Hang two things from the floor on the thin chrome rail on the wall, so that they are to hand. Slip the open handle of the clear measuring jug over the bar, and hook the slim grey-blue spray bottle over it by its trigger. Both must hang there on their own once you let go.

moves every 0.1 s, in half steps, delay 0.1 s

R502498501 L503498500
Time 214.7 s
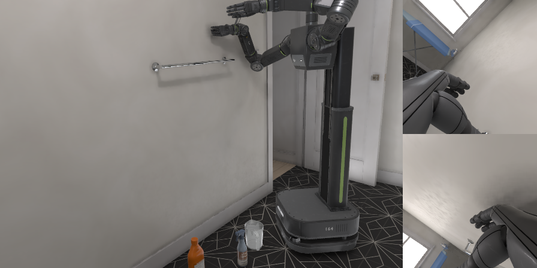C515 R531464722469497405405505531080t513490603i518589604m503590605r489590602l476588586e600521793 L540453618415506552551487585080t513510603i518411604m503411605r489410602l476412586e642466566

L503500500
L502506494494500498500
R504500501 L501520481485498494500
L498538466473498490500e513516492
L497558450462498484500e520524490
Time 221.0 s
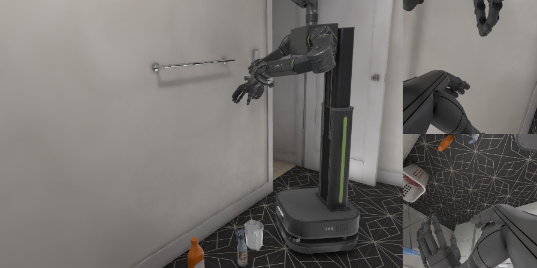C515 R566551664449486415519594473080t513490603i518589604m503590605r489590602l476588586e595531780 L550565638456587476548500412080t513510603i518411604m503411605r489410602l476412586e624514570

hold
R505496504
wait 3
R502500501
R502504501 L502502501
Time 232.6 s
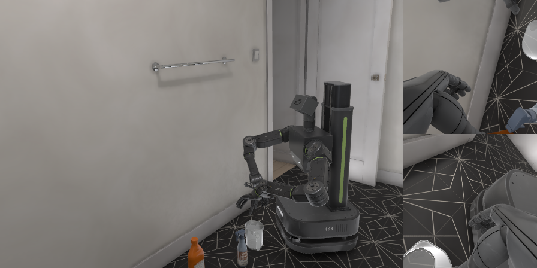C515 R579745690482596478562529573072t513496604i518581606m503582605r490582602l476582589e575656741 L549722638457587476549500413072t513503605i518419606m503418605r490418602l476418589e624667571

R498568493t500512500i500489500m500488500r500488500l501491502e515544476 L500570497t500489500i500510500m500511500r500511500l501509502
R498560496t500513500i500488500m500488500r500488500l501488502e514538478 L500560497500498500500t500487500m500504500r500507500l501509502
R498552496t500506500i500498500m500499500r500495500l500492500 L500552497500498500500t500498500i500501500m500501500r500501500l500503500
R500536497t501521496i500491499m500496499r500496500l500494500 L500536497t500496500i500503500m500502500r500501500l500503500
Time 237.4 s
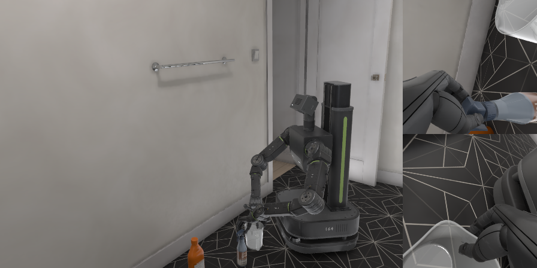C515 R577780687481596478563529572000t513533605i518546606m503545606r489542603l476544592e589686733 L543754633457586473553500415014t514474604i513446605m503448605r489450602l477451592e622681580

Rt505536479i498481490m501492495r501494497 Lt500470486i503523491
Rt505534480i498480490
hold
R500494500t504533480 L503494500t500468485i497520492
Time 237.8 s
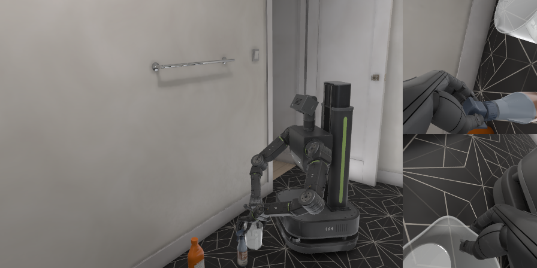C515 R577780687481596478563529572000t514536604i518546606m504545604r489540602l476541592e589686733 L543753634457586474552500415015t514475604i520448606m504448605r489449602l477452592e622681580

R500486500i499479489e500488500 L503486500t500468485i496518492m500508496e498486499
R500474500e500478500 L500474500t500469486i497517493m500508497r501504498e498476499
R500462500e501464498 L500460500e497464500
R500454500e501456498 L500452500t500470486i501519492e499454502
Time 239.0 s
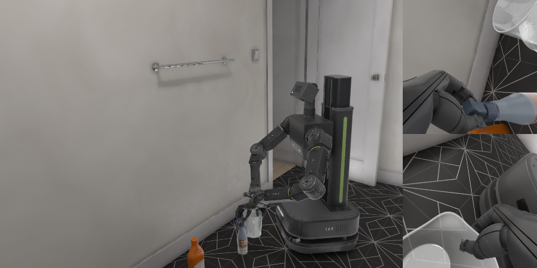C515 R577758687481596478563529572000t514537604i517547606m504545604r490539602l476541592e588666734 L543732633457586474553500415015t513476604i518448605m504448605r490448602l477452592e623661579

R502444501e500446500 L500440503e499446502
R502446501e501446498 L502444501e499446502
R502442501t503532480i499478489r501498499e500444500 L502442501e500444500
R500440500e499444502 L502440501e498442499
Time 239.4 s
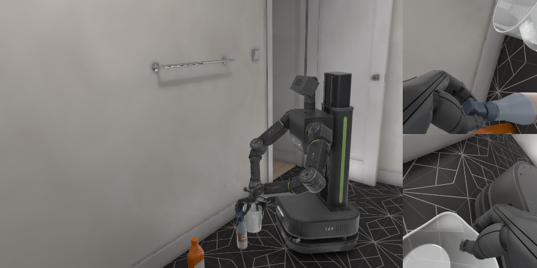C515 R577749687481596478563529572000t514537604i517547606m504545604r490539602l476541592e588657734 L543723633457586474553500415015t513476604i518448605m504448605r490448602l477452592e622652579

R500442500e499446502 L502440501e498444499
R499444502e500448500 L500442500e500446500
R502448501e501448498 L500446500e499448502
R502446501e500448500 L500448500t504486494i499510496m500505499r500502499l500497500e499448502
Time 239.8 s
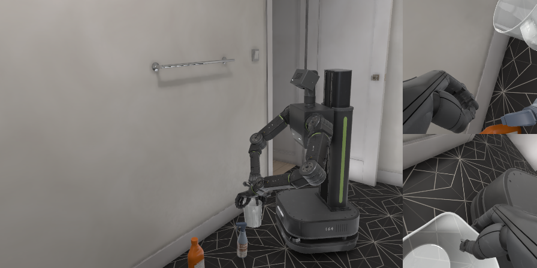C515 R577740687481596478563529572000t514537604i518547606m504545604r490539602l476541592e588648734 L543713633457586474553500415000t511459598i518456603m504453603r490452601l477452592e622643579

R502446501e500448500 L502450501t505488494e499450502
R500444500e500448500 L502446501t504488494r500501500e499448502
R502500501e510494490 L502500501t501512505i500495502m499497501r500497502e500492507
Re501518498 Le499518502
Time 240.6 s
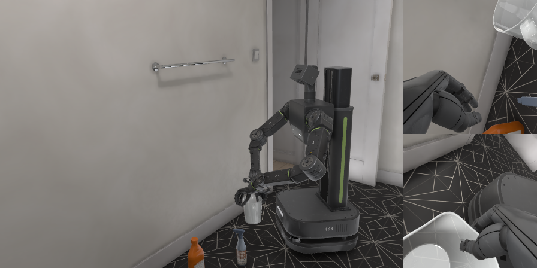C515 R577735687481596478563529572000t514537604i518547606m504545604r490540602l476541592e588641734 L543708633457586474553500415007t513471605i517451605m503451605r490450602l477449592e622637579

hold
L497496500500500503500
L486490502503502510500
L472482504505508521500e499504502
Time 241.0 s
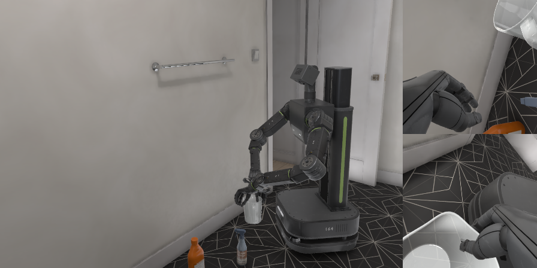C515 R577735687481596478563529572000t514537604i518547606m504545604r490540602l476541592e588641734 L542708633456586474552501415007t513471605i517451605m503451605r490450602l477449592e623637580

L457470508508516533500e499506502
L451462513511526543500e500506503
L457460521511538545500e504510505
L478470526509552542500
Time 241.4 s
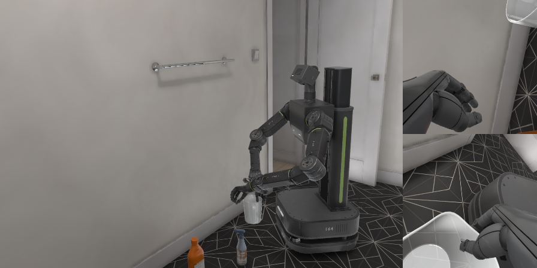C515 R577735687481596478563529572000t514537604i518547606m504545604r490540602l476541592e588642734 L535703635439577483543514411007t513471605i517451605m503451605r490450602l477449592e622638580

L505492526503564530500e505514506
L531516518494570515500e505514506
L555546503482572497500e505514506
L569566487473566483500e504512508
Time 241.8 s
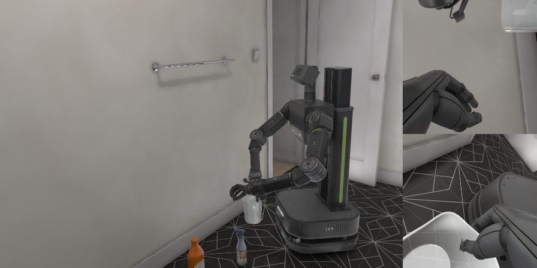C515 R577735687481596478563529572000t514537604i518547606m504545604r490540602l476541592e588642734 L535702640426566509506520402007t513471605i517451605m503451605r490450602l477449592e624639580

L574574470469556472500e502512507
L568570461467542471500e501508506
Rt503531481i498477488r500498499 L554554460472528474500e500506503
L534534470480516483500
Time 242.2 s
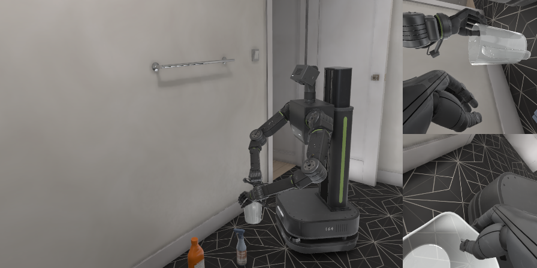C515 R577735687481596478563529572000t514537604i518547606m504545604r490540602l476541592e588642734 L547714636439578518477504403007t513471605i517451605m503451605r490450602l477449592e625641581

hold
L506504495
hold
hold
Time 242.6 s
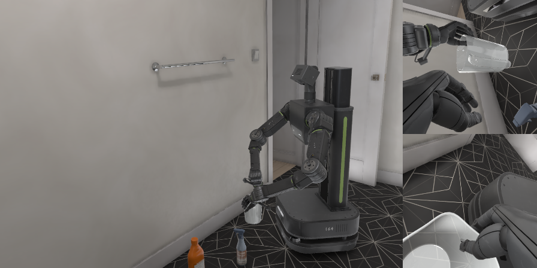C515 R577735687481596478563529572000t514537604i518547606m505545604r490540602l476541592e588642734 L550717633445582516472500404007t513471605i517451605m503451605r490450602l477449592e625642581

hold
R500500500 L502500501
R500512500e501514498 L502512501e499516504
R500528500e501530498 L502530501e499534504
R502548501e502548497 L500548500e498550506
R500558500e504556495 L500558500e498558506
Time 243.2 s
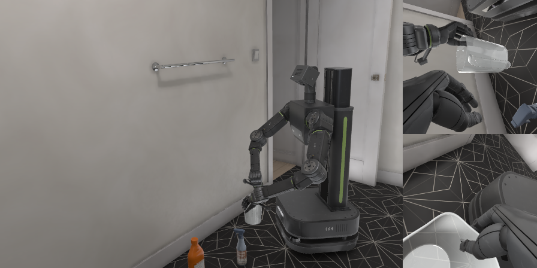C515 R577738687481596478563529572000t514537604i518547606m505545604r490540602l476541592e588646733 L551720633445582516472500404007t513471605i517451605m503451605r490450602l477449592e625646582

R500560500e505558496 L500560500e496560505
R500556500e502556497 L502556501e498558503
R500550500e500554500 L502550501e499554502
R502542501e496548505 L502542501e498550499
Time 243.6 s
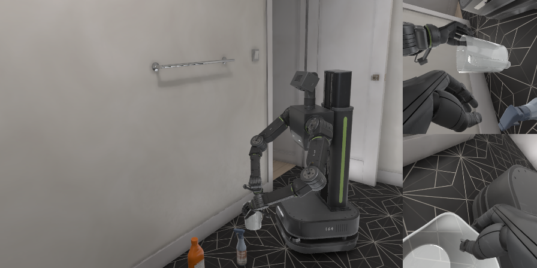C515 R577747687481596478563529572000t514537604i518547606m505545604r490540602l476541592e589653733 L550729633445582516472500404007t513471605i517451605m503451605r490450602l477449592e625653582

R502528501e492536507 L500528500e499536494
hold
R500502500
hold
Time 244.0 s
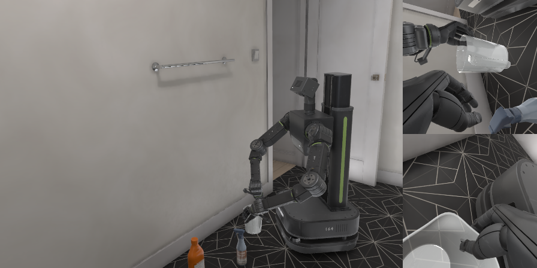C515 R577752687481596478563529572000t514537604i518547606m505545604r490540602l476541592e588659734 L550735633445582516472500404007t513471605i517451605m503451605r490450602l477449592e625659581

hold
L498510503t500503499i500496500m500496500r500497500l500496500
L496520505501498498500t500509499i500490500m500491500r500491500l500492500
L494530505t500514500i500486500m501486500r500491500l500490500
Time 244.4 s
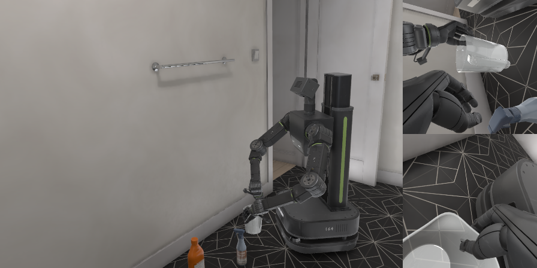C515 R577752687481596478563529572000t514537604i518547606m505545604r490540602l476541592e588659734 L550736633445582516472500404011t513472604i517449605m503449605r490448602l477446592e625660582

L494530505t500514500i500486500m501486500r500487500l500488500
L495522504500498500500r500490500l500490500
Lt500505500
hold
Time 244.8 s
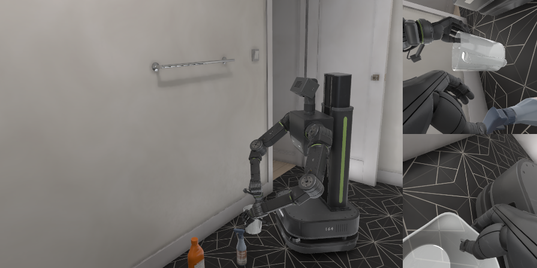C515 R577752687481596478563529572000t514537604i518547606m505545604r490540602l476541592e588659734 L549740633445582516473501404040t513487604i517434605m504434605r490434603l477433592e623663585

hold
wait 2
L493520502499500502500
L486540502
L482548504
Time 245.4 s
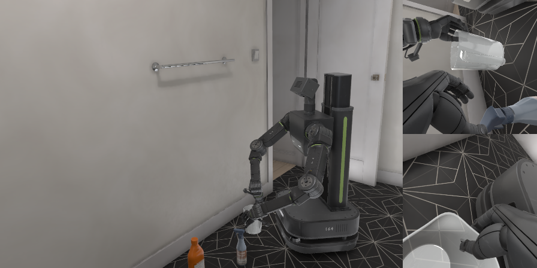C515 R577752687481596478563529572000t514537604i518547606m505545604r490540602l476541592e588659734 L548742633445582515474500404042t513488604i517433605m504433605r490433602l477431592e623664586

Rt502531482 L482544504
L484536505
L481532506
L481528506
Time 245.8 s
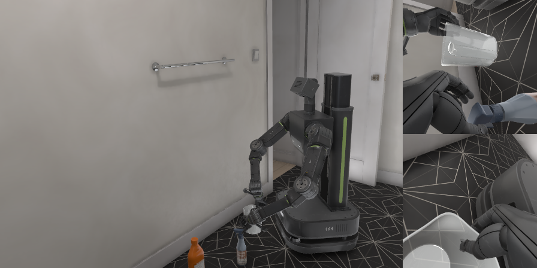C515 R577752687481596478563529572000t514537604i518546606m505545604r490540602l476541592e588659734 L545750634445582516474500404042t513488604i517433605m504433605r490433602l477431592e620669593

L481526506
L488518503
hold
L499502502
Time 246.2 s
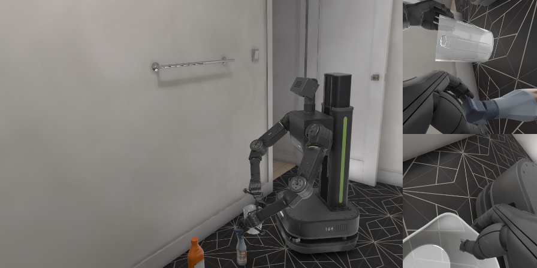C515 R577752687481596478563529572000t513537604i518546606m505545604r490540602l476541592e588659734 L542754635445582516474501404042t513488604i517433605m504433605r490433602l477431592e616671600

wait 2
Lt500497500i500503500m500502500r500503500l500501500
Lt500491500i500508500m500508500r500509500l500507500
Lt500488500i500512500m500511500r500512500l500510500
Lt500489500i500512500m500511500r500513500l500510500
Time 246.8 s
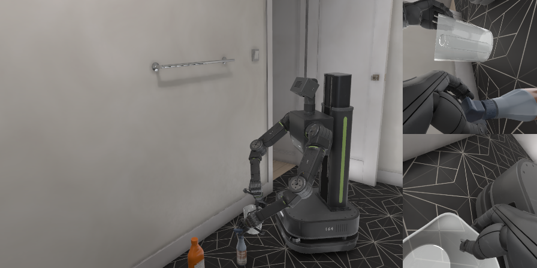C515 R577752687481596478563529572000t513537604i518546606m505545604r490540602l476541592e588659734 L542754635445582515474500403032t513483604i517438605m504438605r490439603l477436592e616671600

Lt500490500i500511500m500511500r500506500l500511500
Lt500496499i500503499m500501500r500504499l500506500
Lt502480492i500509496m500502498r500504498
Ri497476487 Lt504466482i500516492m500506496r500505498
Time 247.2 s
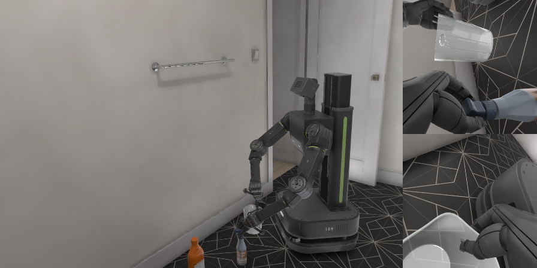C515 R577752687481596478563529572000t513537604i518546606m505545604r490540602l476541592e588659734 L542754635445582515474500404018t513477605i517447606m504446606r490446603l476447592e616671600

Lt505462478i499520491m500509496r500506498
Lt504465480i499522491m500510496
Lt504465480i500525489m500512495r501507498l500502500
Lt503467481
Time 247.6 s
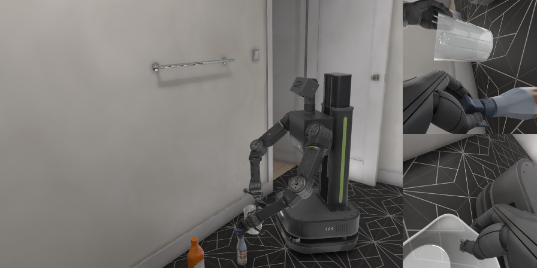C515 R577752687481596478563529572000t513536604i519546606m505545604r490540602l476541592e588659734 L542754635445582515474500403014t515472603i516444605m503445605r489447602l476447592e616671600

Lt502467481
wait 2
R502496501 L502496501
R502490501e500494500 L502490501e500494500
R500480500e500484500 L502480501e500484500
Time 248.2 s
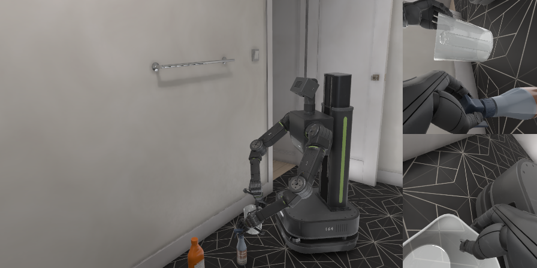C515 R577752687481596478563529572000t513536604i519546606m505545604r490540602l476541592e588659734 L542754635445582515474500404014t515472603i516444605m503446604r489448602l476449592e616671600

R500470500e501472498 L500466500t501466481e502472501
R500458500e501460498 L500456500e502460501
R502448501e500452500 L502444501e502450497
R502438501e498444503 L502436501t499466481e503442492
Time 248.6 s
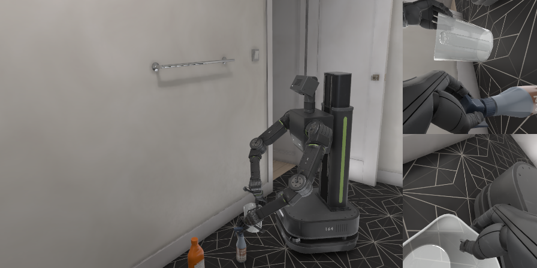C515 R577747687481596478563529572000t513536604i519546606m505545604r490540602l476541592e587653734 L542749635445582515474500404014t516472603i515445605m503447604r490449602l476449592e616665600

R500436503e496442505 L502432501e503440490
R500436500e498444503 L502434501e503442492
R500440500e499446502 L502438501t498466481e501444496
R500442500t503531482i497477487m499493497r501496498e500446500 L500440500e501446498
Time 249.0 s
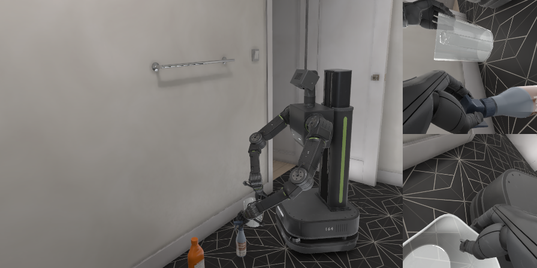C515 R577738687481596478563529572000t513536604i519546606m505545604r490540602l476541592e587646735 L542740635445582515474500403014t516472603i515445605m503447604r490449602l476449592e616658598

R502446501e501448498 L500444500e499448502
R502446501e501448498 L500444500e500448500
R502448501i498476487m500495498r500497499e501450498 L502444501e500448500
R500448500e501450498 L502444501e500448500
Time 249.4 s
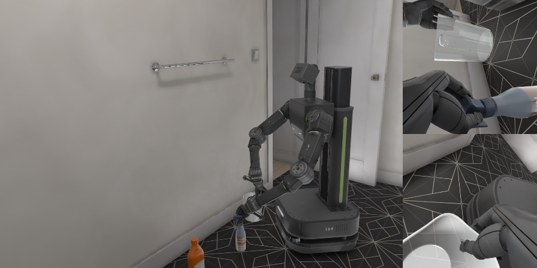C515 R577728687481596478563529572000t513536604i518546606m503544604r490540602l476541592e587635735 L542730635445582515474500403014t515472603i515445605m503447604r490449602l476449592e616647598

R500448500e501450498 L502446501t497466481i501526488e500448503
R500448500e501450498 L502446501e500450503
R502448501e501450498 L502446501e500450503
R502448501e501450498 L503446500i499524489e499448502
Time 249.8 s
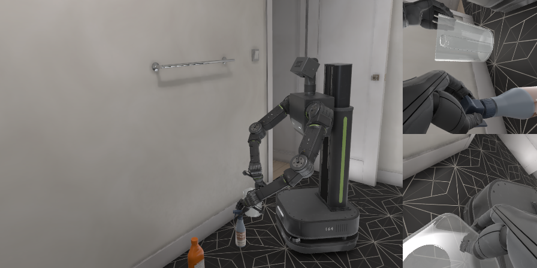C515 R577721687481596478563529572000t513536604i517546606m502544605r489539602l476541592e587629734 L542723635445582515474500403014t513473604i517446605m503447604r489448602l476449592e616641598

R502444501e500446500 L502444501i499522490e500446500
R500444503e500446500 L502444501e500446500
R500446503e500448500 L502444501e499448502
R500446503e500448500 L502442501e500446500
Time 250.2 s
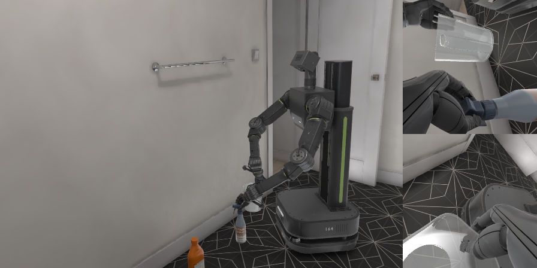C515 R577711687481596478563529572000t513536604i517546606m502544605r489539602l476541592e587618735 L542713635445582515474500403015t510474604i516447605m503446604r489446603l476449592e616630598

R502444501e500448500 L502442501e500446500
R500444500e501448498 L500444500t503464480e499446502
R500446500e501448498 L500444500e499448502
R502448501e501450498 L502446501e499448502
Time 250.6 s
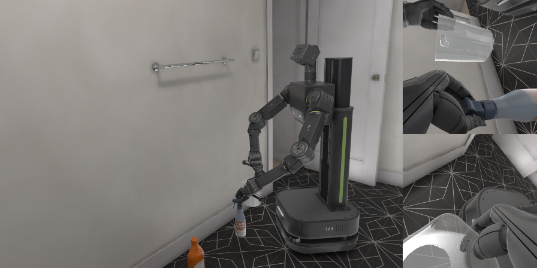C515 R577704687481596478563529572000t513536604i517546606m502544605r489539602l476541592e587611735 L542705635445582515474500403015t510474604i516447605m503446604r489446603l476449592e616623598

R502446501e500448500 L502444501e501448498
R502446501e500450500 L503446500e500448500
R502448501e501450498 L503446500e499450502
R502446501e501448498 L502444501e499448502
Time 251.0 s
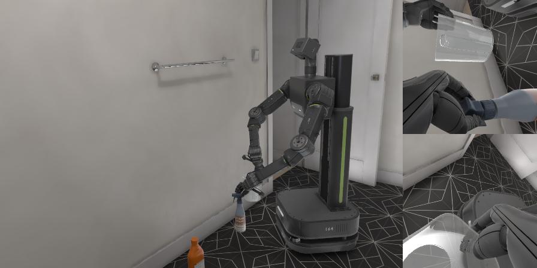C515 R577695687481596478563529572000t513536604i517546606m502544605r489539602l476541592e587603735 L542697635445582515474500403015t511474604i516447605m503446604r489446603l476449592e616615598

R502446501e501448498 L502444501499500502500e499448502
R502448501e502448497 L502446501e498448506
R502456501e508452493 L502454501e495450514
R502466501t502530482i498475486r501499499e506464492 L502464501e494462515
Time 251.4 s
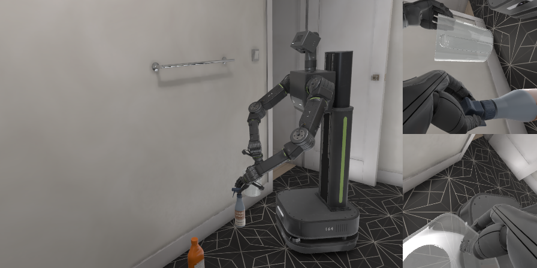C515 R577687687481596478563529572000t513536604i517546606m502544605r489539602l476541592e587594734 L542688635444582515474500403015t511474604i516447605m503446604r489446603l476449592e616606598

R502478501 L502476501
hold
Rr501496498
hold
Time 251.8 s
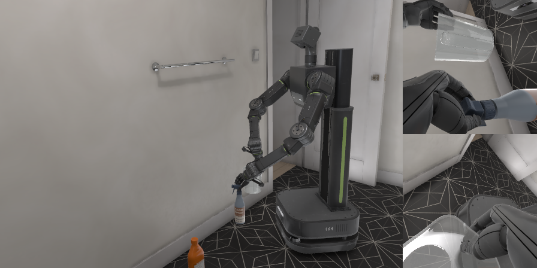C515 R577683687481596478563529572000t513536604i518546606m502544605r490540602l476541592e588590734 L542684635444582515474500404015t511474604i516447605m503446604r489446603l476449592e616602600

hold
R500472503500516503500 Lt504464480
R500448503504530505500e477468515
R500428503504542508500e465450517
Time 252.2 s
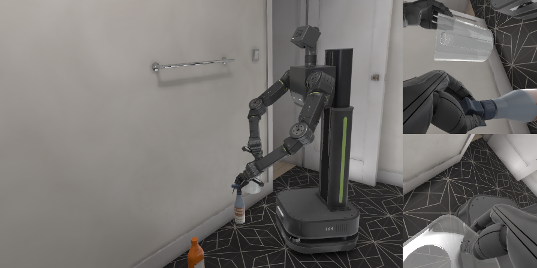C515 R577682687480596479564529571000t513536604i518546606m502544605r490540602l476541592e587589734 L542684635444582515474500403015t511474604i516447605m503446604r489446603l476449592e616602600

R499424502504546508500e467446518
R499422502504548508500t503531483r500497499e467440515
R500422503504548508500e470442517 L502492504
R500422503504546508500e473446520 L499470514500502500500
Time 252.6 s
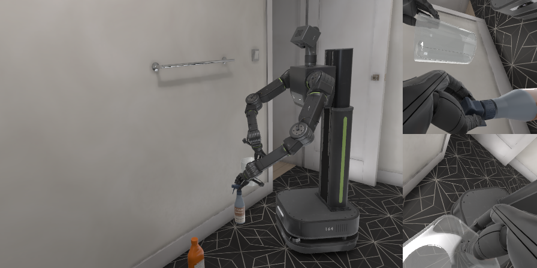C515 R576670687472595487578531554000t513536604i518546606m502544605r490540602l476541592e582581738 L542684635444582515474500403015t511474604i516447605m503447604r489447602l476449592e616601600

R500422503501546508500e478452523 L495446524502506501500
R499422502501548508500e483458527 L492426534503508502500
R499422502500548510500e480444520 L490418537503510502500
R499422502502548511500e481436513 L490416540503510502500
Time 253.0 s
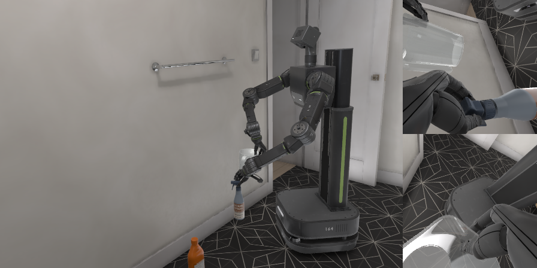C515 R576658688465594497588534532000t513536605i518546606m502544605r489540602l476541592e578572742 L541678638444581517472500404015t511474604i516447605m503447604r489447602l476449592e616599596

R499422502502546511500e482436514 L490416540503512502500
R500422503502546511500e487444518 L490416540503510502500
R500424503500546510500e490452520 L490416540502510504500
R500424503499546512500e492450524 L490416540502510501500
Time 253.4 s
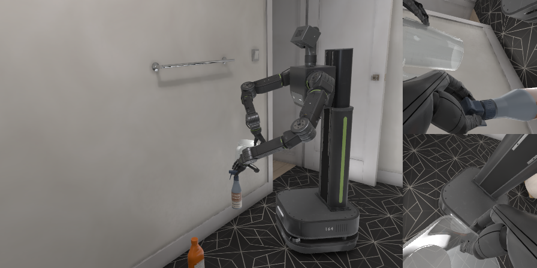C515 R575645688460591508592539508000t513536605i518546606m502544605r489540602l476541592e575562745 L539665644444580521466501406015t511474604i516447605m503447604r489447602l476449592e615593591

R498424503499548512500 L489416539502512501500
R499422502498548513500 L489416539503512502500
R498422503499546514500 L490418540502510504500
R499422502499546514500 L490416540502510504500
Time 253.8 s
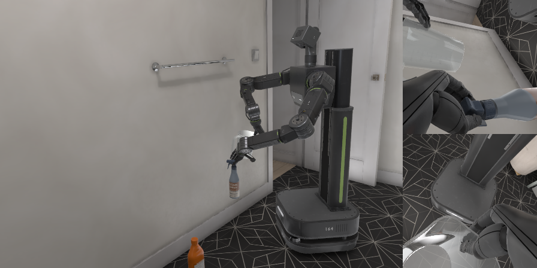C515 R575632689458589519588545483000t513536605i518546606m502544605r489540602l476541592e574554749 L537651651445580525460501408015t511474604i516447605m503447604r489447602l476449592e612588589

R498424503499546514500e499436512 L492416538502510504500e486482499
R499424502497546515500e501424508 L490416540503510502500e473472503
R498424503497546515500m501494496e504424508 L490416540503510502500
R499422502497546515500e507432515 L489416539503510502500
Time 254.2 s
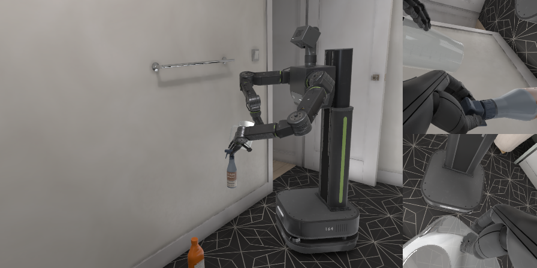C515 R574620689457585530576552461000t513536605i518546606m502544605r489540602l476541592e574544752 L536638657445578529455502411015t511474604i516447605m503447604r489447602l476449592e609584588

R498422503497544515500e509440512 L490418540502510504500
R498422503495544516500 L492418538502510504500
R498424503495544516500 L490416540502510504500t504464480m501510496r500507497
R498424503495546516500e515442511 L490416540503512502500
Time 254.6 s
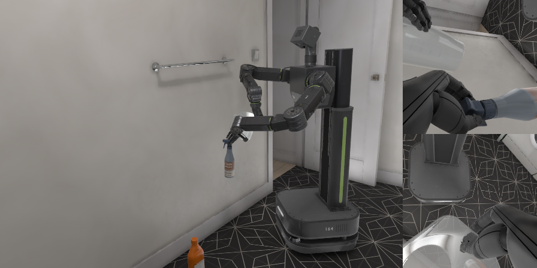C515 R573607690459583538559556442000t513536605i518546606m502544604r489540602l476541592e575533754 L534625664446577533450502413015t511474604i516447605m503447604r489447602l476449592e604579589

R498422503494546518500e522422504 L490416540502512501500
R498422503494544518500m502495498e526418502 L492418538502510501500
R498422503494544518500 L492418538502510504500
R500424503494544518500 L490416540502510504500
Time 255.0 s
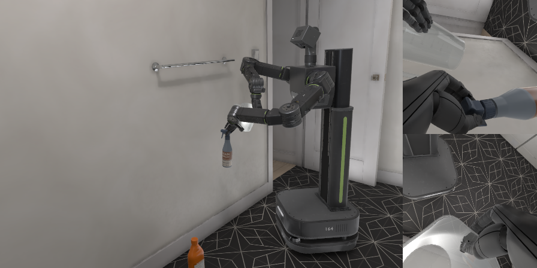C515 R572594690462580546536559428000t513536605i518546606m503544604r489540602l476541592e578521755 L532612670447576537445502417015t512474604i516447605m503447604r489448602l476449592e599575591

R498422503493544520500 L490416540502510504500
R498422503493542520500m500493496e532438504 L490416540502510504500
R498426503493540520500e540426497 L490416540502510504500
R500446503495530514500e534440495 L492416538502510504500
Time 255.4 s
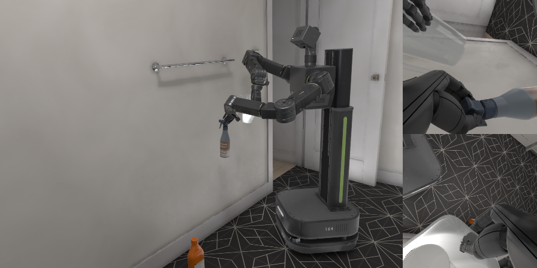C515 R572582691466578552511558419000t513536605i518546606m504545605r489540602l476541592e583511757 L530599677448575541440502420015t512474604i516447605m503447604r489448602l476449592e594570595

R502470501497516508500e521464495 L492416538502510504500
L492418538502510504500
L490418540502510504500
L489418539502510504500
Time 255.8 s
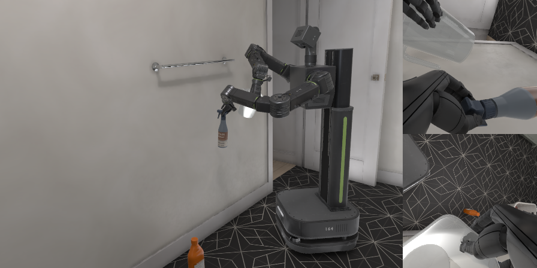C515 R572575691468578554497556417000t513536605i518546606m504544604r489540602l476541592e587503756 L528585683449574545436502424015t512474604i516447605m503447604r489448602l476449592e589564600

L492422538502508504500
L495442526
L499466514
L502486504502502501500
